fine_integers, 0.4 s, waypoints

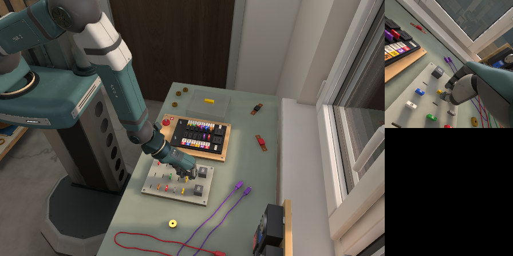R 90 522 746, 1 9 -100, 8 99 9, 5, tips 15 32 124, 15 61 126, 7 43 74. Base. Camera 588 656 1533, -66 -15 -73, -21 98 -1
8988,52226,74589,1316,31303,1368,492,1513,3245,12445,1534,6131,12574,660,4342,7410,0,0,0

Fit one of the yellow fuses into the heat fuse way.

8909,52196,73020,1315,31295,1379,504,1438,3302,12487,1521,6134,12571,657,4344,7424,28,0,2
